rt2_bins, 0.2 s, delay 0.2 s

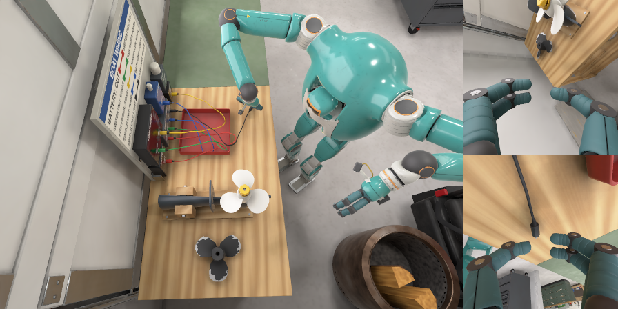R 309 -254 44, -29 -28 -91, 45 -88 13, 27, tips 0 -22 130, 12 22 131, -12 21 131. L 436 345 331, 78 -10 -62, -63 -7 -78, 26, tips 0 23 129, 12 -21 130, -12 -21 131. Base. Camera 766 306 1063, -21 -34 -92, -84 55 -1

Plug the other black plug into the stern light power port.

0 128 129 122 128 128 128 201 128 128 128 128 128 128 128 128 128 128 128 128 128 128 128 201 128 128 128 128 128 128 128 128 128 128 128 128
